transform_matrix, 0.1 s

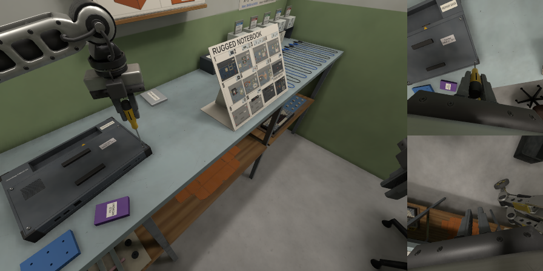R 270 -399 977, 0 0 -100, -95 31 0, 13. L 475 183 1021, 0 0 -100, 30 -95 0, 21. Base. Camera 120 -2 1308, 69 -2 -72, -3 -100 0
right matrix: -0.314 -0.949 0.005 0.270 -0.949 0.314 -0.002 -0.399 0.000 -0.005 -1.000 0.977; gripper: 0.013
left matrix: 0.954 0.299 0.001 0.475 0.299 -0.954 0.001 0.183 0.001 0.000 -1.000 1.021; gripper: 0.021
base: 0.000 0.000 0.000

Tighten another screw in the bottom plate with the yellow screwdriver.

left matrix: 0.708 0.706 0.001 0.474 0.706 -0.708 0.002 0.184 0.002 -0.001 -1.000 1.022; gripper: 0.000
